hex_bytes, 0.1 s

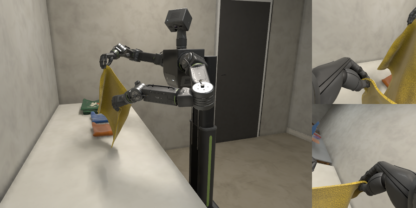R -309 92 1317, -23 85 -47, -49 -52 -70, 0, tips 12 33 104, 18 44 106, 3 41 106, -11 38 102, -23 40 92. L -204 277 1116, -17 63 76, 99 11 13, 0, tips 11 -32 105, 18 -43 106, 4 -42 106, -10 -38 102, -23 -40 92. Base. Camera 1372, 0 24 97, 100 2 0

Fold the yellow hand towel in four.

8117A685382A7D787CFFF8008008008008008008008008008008008008008008007B782176181176D828FFF800800800800800800800800800800800800800800800800800800
